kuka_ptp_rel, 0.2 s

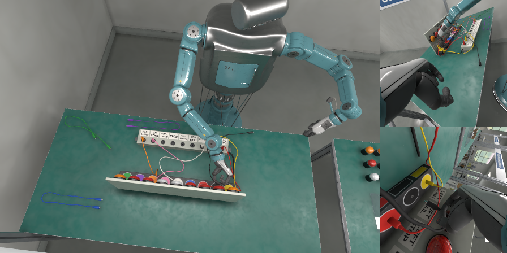R joints 64 11 -74 61 12 -30 -22, 697 -39 131, 82 -27 -50, 27 96 -9, 0, tips 19 40 107, 19 50 107, 7 45 61. L joints -9 68 18 105 101 -74 -30, 370 397 189, -17 -20 -96, -77 64 0, 10, tips 18 -29 106, 18 -64 107, 7 -44 75. Torso joints 353. Base. Camera 925 -192 1293, -42 -1 -91, -11 99 3

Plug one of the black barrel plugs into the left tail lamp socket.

R: PTP_REL {A1 -1.96, A2 -1.60, A3 1.05, A4 -4.22, A5 -3.81, A6 3.84, A7 0.99}
R: SET_thumb({thumb_x 0.0, thumb_y 1.4, thumb_z -1.4})
R: SET_index({index_x 0.0, index_y -1.5, index_z -1.4})
R: SET_middle({middle_x 0.0, middle_y 0.0, middle_z 1.3})
L: PTP_REL {A1 -0.04, A2 0.00, A3 0.04, A4 0.07, A5 -0.02, A6 0.01, A7 0.06}
L: GRIP(9.6)
